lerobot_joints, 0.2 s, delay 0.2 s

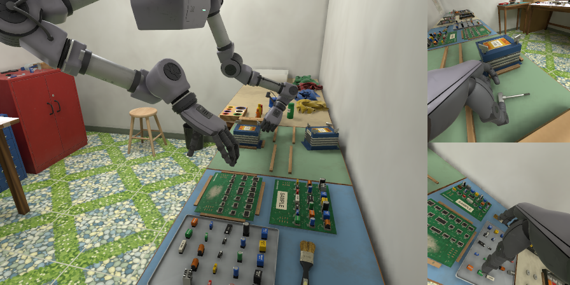R joints -66 53 136 -17 -39 66, 219 -351 1000, 0 0 -100, 100 0 0, 96, tips 15 -12 123, 26 105 124, 5 106 125, -16 106 122, -40 102 103. L joints 10 19 59 47 -104 -96, 268 368 801, -47 10 -88, 9 99 7, 26, tips 15 -18 109, 23 -74 110, 5 -43 74, -11 -40 66, -27 -38 59. Torso joints 618. Base. Camera 400 -974 1316, -25 88 -40, 96 26 -2
{"right_j1.pos": -66.2, "right_j2.pos": 53.2, "right_j3.pos": 135.6, "right_j4.pos": -17.0, "right_j5.pos": -39.2, "right_j6.pos": 65.9, "right_grip.pos": 100, "right_thumb_x.pos": 15.0, "right_thumb_y.pos": -12.1, "right_thumb_z.pos": 123.1, "right_index_x.pos": 25.9, "right_index_y.pos": 105.4, "right_index_z.pos": 124.4, "right_middle_x.pos": 5.0, "right_middle_y.pos": 106.3, "right_middle_z.pos": 125.3, "right_ring_x.pos": -16.1, "right_ring_y.pos": 106.2, "right_ring_z.pos": 121.7, "right_little_x.pos": -39.7, "right_little_y.pos": 102.0, "right_little_z.pos": 103.2, "left_j1.pos": 9.8, "left_j2.pos": 19.4, "left_j3.pos": 59.3, "left_j4.pos": 46.6, "left_j5.pos": -104.2, "left_j6.pos": -96.3, "left_grip.pos": 27, "left_thumb_x.pos": 15.2, "left_thumb_y.pos": -18.2, "left_thumb_z.pos": 108.7, "left_index_x.pos": 23.4, "left_index_y.pos": -74.4, "left_index_z.pos": 109.5, "left_middle_x.pos": 5.0, "left_middle_y.pos": -43.5, "left_middle_z.pos": 73.9, "left_ring_x.pos": -11.3, "left_ring_y.pos": -40.2, "left_ring_z.pos": 65.8, "left_little_x.pos": -27.0, "left_little_y.pos": -37.5, "left_little_z.pos": 59.1, "t1.pos": 618.1, "forward.pos": 0.0, "left.pos": 0.0, "turn_left.pos": 0.0}

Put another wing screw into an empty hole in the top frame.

{"right_j1.pos": -66.1, "right_j2.pos": 53.1, "right_j3.pos": 135.7, "right_j4.pos": -16.9, "right_j5.pos": -39.3, "right_j6.pos": 65.7, "right_grip.pos": 100, "right_thumb_x.pos": 15.0, "right_thumb_y.pos": -12.0, "right_thumb_z.pos": 123.1, "right_index_x.pos": 25.9, "right_index_y.pos": 105.4, "right_index_z.pos": 124.4, "right_middle_x.pos": 5.0, "right_middle_y.pos": 106.3, "right_middle_z.pos": 125.3, "right_ring_x.pos": -16.1, "right_ring_y.pos": 106.2, "right_ring_z.pos": 121.8, "right_little_x.pos": -39.7, "right_little_y.pos": 102.0, "right_little_z.pos": 103.2, "left_j1.pos": 13.4, "left_j2.pos": 18.6, "left_j3.pos": 49.0, "left_j4.pos": 44.5, "left_j5.pos": -98.9, "left_j6.pos": -100.4, "left_grip.pos": 27, "left_thumb_x.pos": 15.3, "left_thumb_y.pos": -17.7, "left_thumb_z.pos": 108.9, "left_index_x.pos": 23.7, "left_index_y.pos": -74.4, "left_index_z.pos": 109.5, "left_middle_x.pos": 5.0, "left_middle_y.pos": -43.8, "left_middle_z.pos": 73.3, "left_ring_x.pos": -11.4, "left_ring_y.pos": -40.2, "left_ring_z.pos": 65.9, "left_little_x.pos": -27.4, "left_little_y.pos": -37.7, "left_little_z.pos": 58.7, "t1.pos": 618.1, "forward.pos": 0.1, "left.pos": -0.2, "turn_left.pos": 0.0}
